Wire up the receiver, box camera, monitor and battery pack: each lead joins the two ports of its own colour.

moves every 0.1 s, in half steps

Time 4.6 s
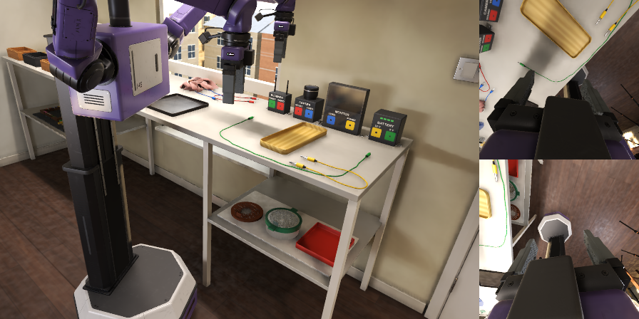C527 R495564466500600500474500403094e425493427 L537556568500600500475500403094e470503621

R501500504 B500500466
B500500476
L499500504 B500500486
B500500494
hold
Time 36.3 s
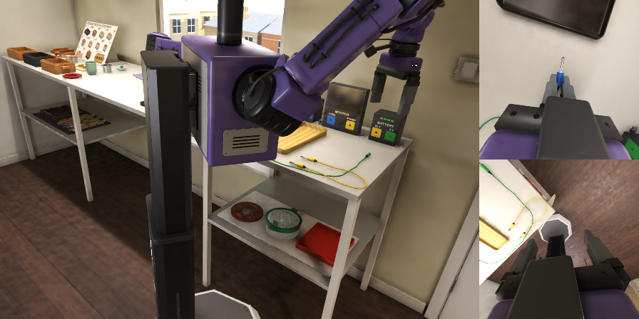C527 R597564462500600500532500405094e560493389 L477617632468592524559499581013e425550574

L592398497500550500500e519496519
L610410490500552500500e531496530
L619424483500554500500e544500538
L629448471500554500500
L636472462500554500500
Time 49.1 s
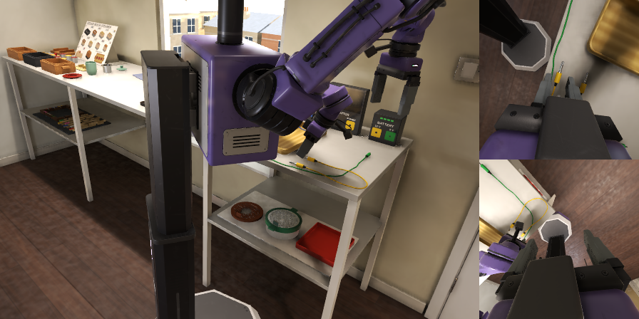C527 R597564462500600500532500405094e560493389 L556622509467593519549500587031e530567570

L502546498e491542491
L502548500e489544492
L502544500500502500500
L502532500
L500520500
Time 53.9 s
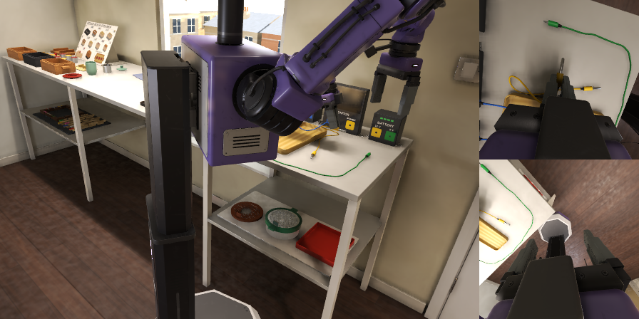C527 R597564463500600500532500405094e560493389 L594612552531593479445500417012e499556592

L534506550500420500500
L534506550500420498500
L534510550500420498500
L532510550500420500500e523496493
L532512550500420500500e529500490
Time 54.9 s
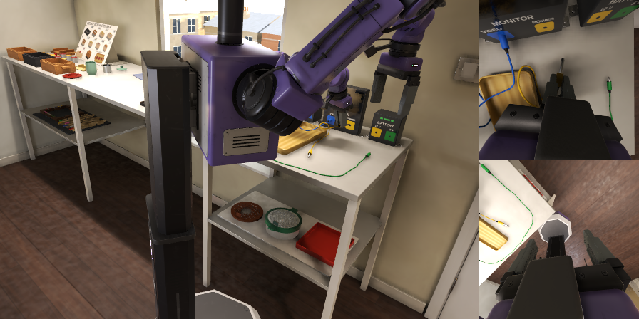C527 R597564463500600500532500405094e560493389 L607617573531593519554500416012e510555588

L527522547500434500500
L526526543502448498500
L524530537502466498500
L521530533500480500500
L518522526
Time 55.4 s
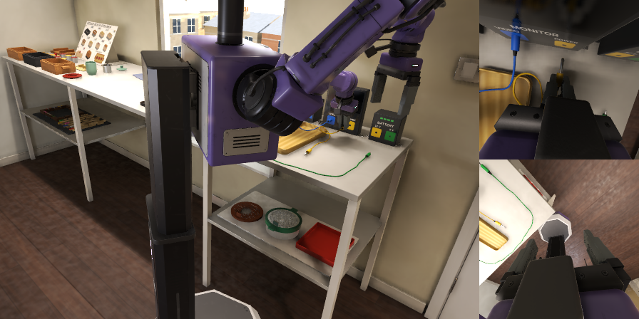C527 R597564462500600500532500405094e560493389 L612623581524593528577500436012e518556583

L515514518
L510506511
hold
hold
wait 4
L503498504502500498500
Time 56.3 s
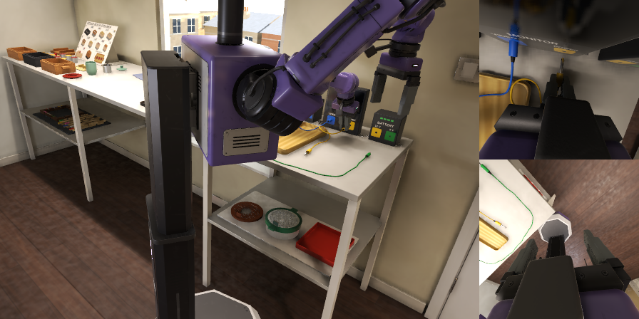C527 R597564463500600500532500405094e560493389 L614624583523593528577500436012e520557581

L505498507
L510498513
L512498514
L512498514
L510498511
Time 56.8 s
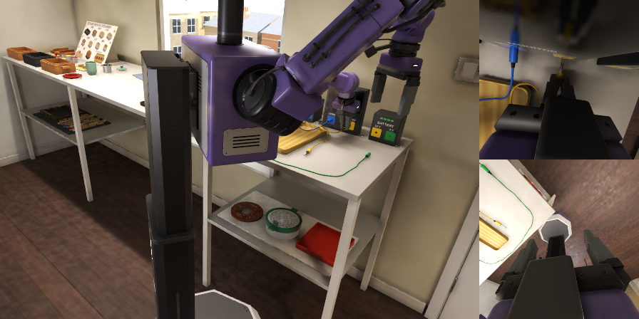C527 R597564463500600500532500405094e560493389 L616624585524593529577500436012e521557581

hold
hold
L500500502
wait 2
L500500500
L502500502
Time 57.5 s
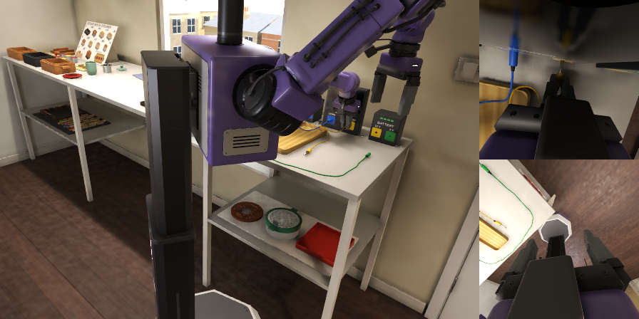C527 R597564462500600500532500405094e560493389 L617624586524593529577500436012e521557580

L505500507
L510500513
L515500520
L520500523502500500500
L522500529
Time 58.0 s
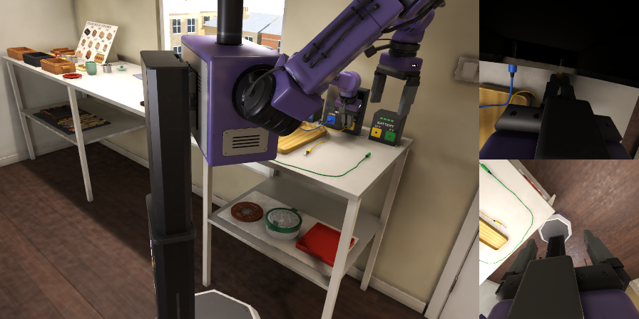C527 R597564462500600500532500405094e560493389 L619624589524593528577500436012e523557579

L525500531504498497500
L525500533505500495500
L525500535507500493500
L522500529
hold
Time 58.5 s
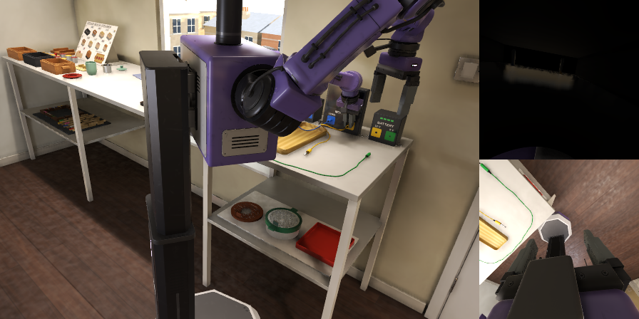C527 R597564462500600500532500405094e560493389 L621624591524593529577500436012e526558576

hold
hold
hold
L510500515503500495500e496508503
L505500507504500497500
L500500502502500498500
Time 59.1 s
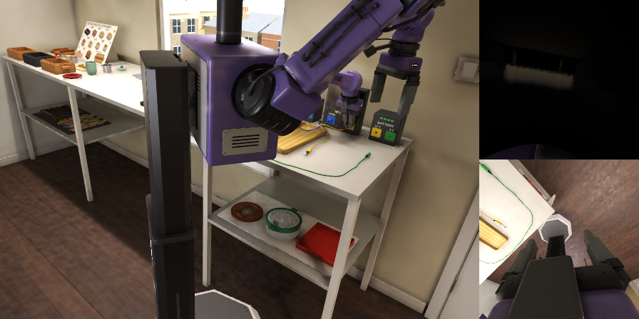C527 R597564462500600500532500405094e560492389 L621624591524593529577500436012e526559576

L498500498
L495500497500500500500
hold
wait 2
L498498498500500500500
hold
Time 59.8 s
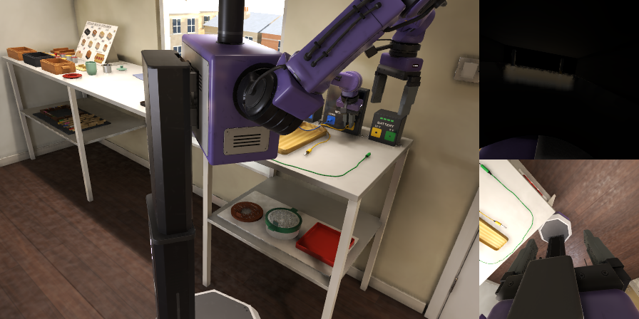C527 R598564463500600500532500405094e560492389 L621624591524592529577500436012e525558578

hold
L498498498
L498498498500500500518
hold
hold
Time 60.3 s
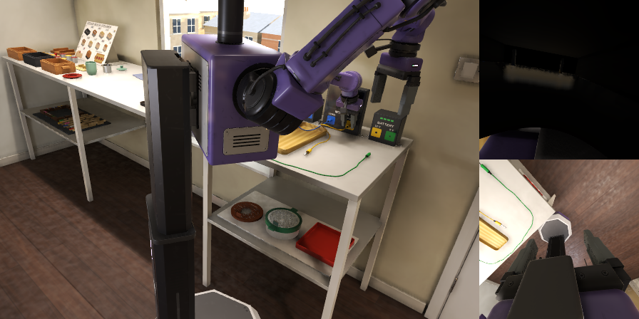C527 R597564463500600500532500405094e560492389 L620624591524592529577500436030e524558578

hold
hold
L497494496
L493484493500504500500
L481470493500512500500
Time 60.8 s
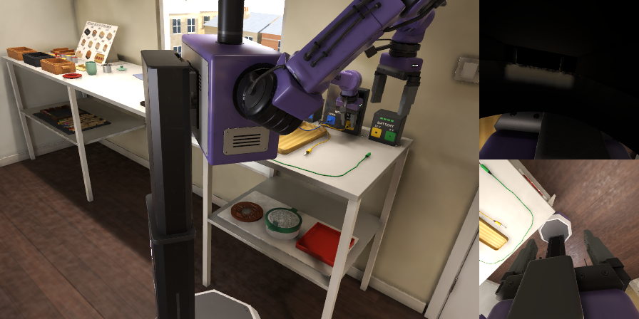C527 R598564463500600500532500405094e560492389 L620622590525592529576500436030e524558578

L467458497500522502500
L441458509500538502500
L416462520498552500500
L391476532498566500500e360496569
L375486540498574500500
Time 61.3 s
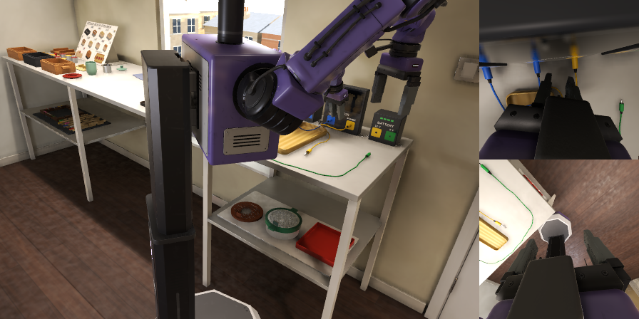C527 R598564462500600500532500405094e560492389 L605615593532593519552500414030e507554589

L365494544500578500500
L362496540500580500500
L365496530500582502500
L365496520500584502500
L368496511500584500500
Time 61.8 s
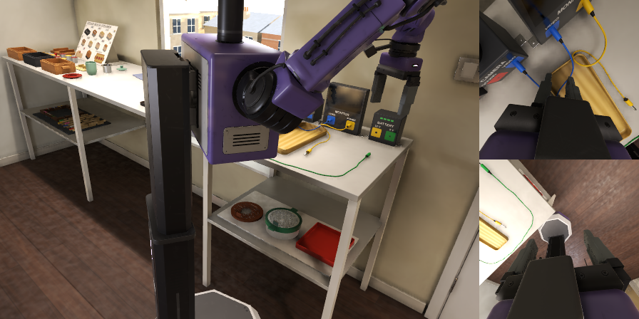C527 R597564463500600500532500405094e560492389 L577614600537593499496501400030e476552596

L368496507500584500500
L369496503498584500500
L368496499498584502500
L372496492498584502500
L375498486500584500500
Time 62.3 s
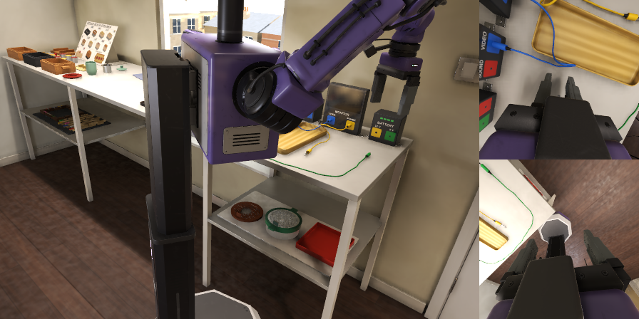C527 R597564463500600500532500405094e560492389 L550613600530593478441500420030e455547592

L377498477498584500500
L379496473498584500500
L385496470498580500500
L391496473500576500500
L412498478500562502500e462484477
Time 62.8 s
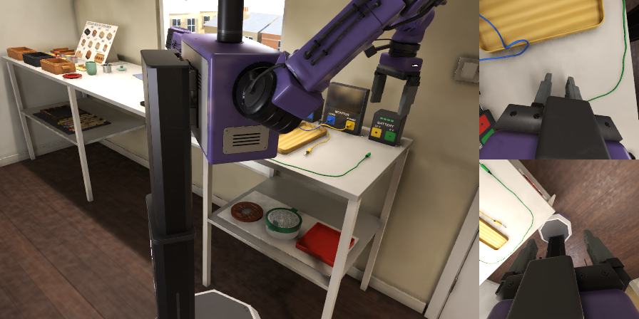C527 R597564463500600500532500405094e560492389 L526613595514593466407501464030e442545587

L433498483500546502500e473490484
L460500490498528502500e484492490
hold
L494500499
hold
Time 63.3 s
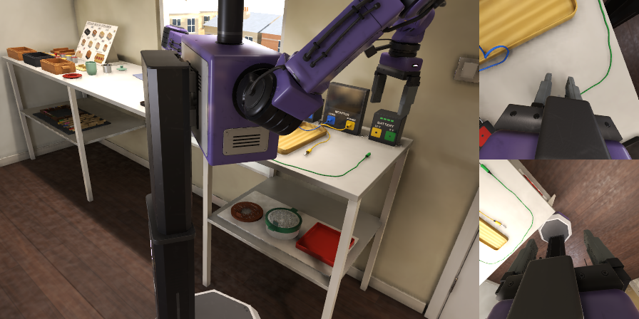C527 R597564463500600500532500405094e560492389 L519613593508593463402500480030e438544584

hold
hold
B500500494
B500500481
B500500464
R501500496 L504500497 B500500450
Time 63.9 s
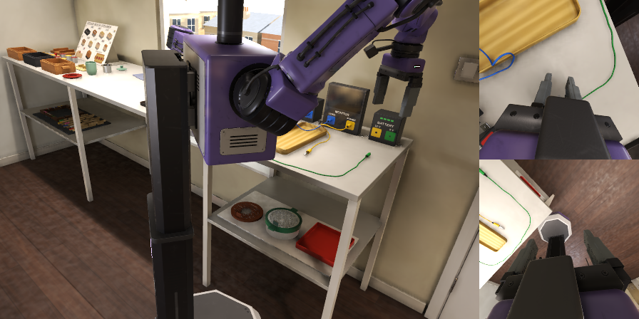C527 R597564457500600500527500404094e556492385 L526613592506593463401500485030e445544587

L504498497502502500500 B500500440
R501500494 L504498497 B500500433
B500500429
B500500429
B500500434
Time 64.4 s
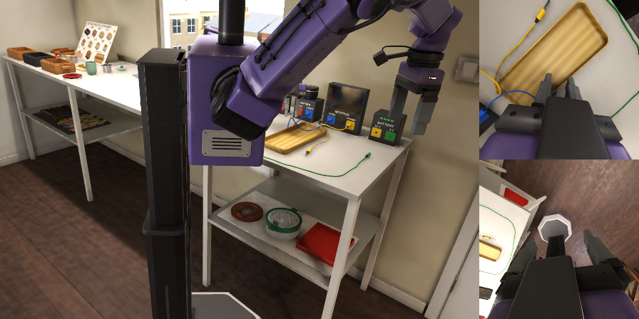C527 R593564427500600500502500400094e535492368 L558613575496593463401500511030e478544591

B500500442
B500500453
B500500466
R499500504 L498502502 B500500482
L496502503 B497500490
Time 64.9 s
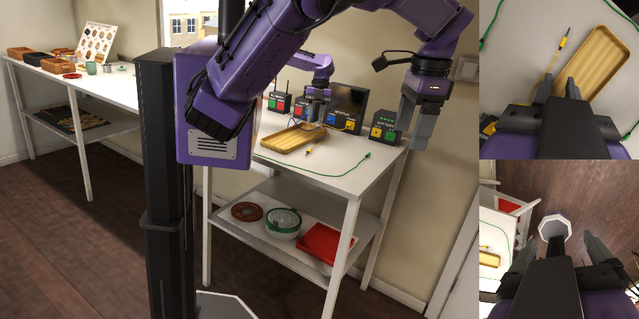C527 R586564409500600500486500401094e520492361 L576613561490593465404500527030e499544590

R501500506 L497502505 B487500483
R498498502 B473501466
R492496497 L494496499 B460502449
R485494494 L491492495 B453503439
B451503437
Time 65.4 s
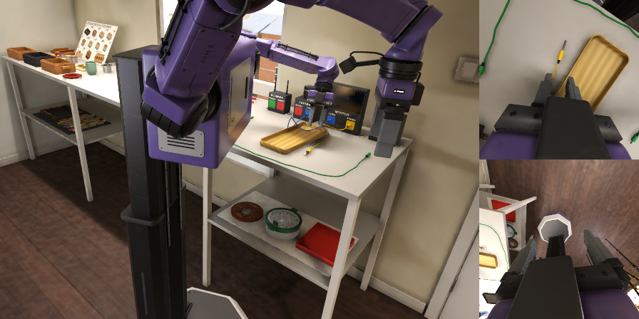C527 R563564398500600500472500404094e490492359 L574613550485593466408500540030e502544589

B454503442
B462502453
B474501469
L504504501 B489500487
R508504499
